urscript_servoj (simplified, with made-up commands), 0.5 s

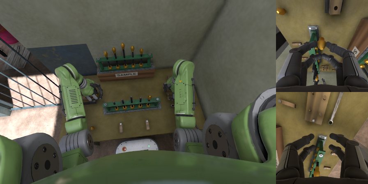R joints 9 -28 55 78 131 134 -77, 409 -250 160, -1 1 -100, -95 -31 0, 40, tips 18 -28 147, 18 28 146, -18 28 146, -18 -28 146. L joints 11 -24 61 66 147 135 -60, 440 196 173, -1 -29 -96, 100 -6 1, 19, tips 18 16 147, 18 -19 146, -18 -6 142, -18 6 142. Torso joints 842. Base. Camera 95 -7 887, 43 -5 -90, -11 -99 0
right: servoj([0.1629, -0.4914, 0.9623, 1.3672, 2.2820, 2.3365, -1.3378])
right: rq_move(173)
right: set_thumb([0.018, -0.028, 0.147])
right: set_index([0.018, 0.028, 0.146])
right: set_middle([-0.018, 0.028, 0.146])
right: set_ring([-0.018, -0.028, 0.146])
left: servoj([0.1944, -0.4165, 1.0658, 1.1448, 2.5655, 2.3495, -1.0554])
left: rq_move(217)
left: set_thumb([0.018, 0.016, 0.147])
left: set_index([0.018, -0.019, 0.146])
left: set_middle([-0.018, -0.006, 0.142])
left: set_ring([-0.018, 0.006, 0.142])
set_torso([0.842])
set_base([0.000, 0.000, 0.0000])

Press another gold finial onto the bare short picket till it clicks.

right: servoj([0.1628, -0.4903, 0.9619, 1.3662, 2.2825, 2.3362, -1.3373])
right: rq_move(174)
right: set_index([0.018, 0.029, 0.146])
right: set_middle([-0.018, 0.027, 0.146])
left: servoj([-0.0370, -0.6142, 1.1849, 1.3829, 2.4920, 2.4847, -0.8311])
left: rq_move(247)
left: set_thumb([0.018, 0.001, 0.140])
left: set_index([0.018, 0.002, 0.138])
left: set_middle([-0.018, 0.002, 0.139])
left: set_ring([-0.018, -0.002, 0.139])
set_base([0.000, 0.000, -0.0002])
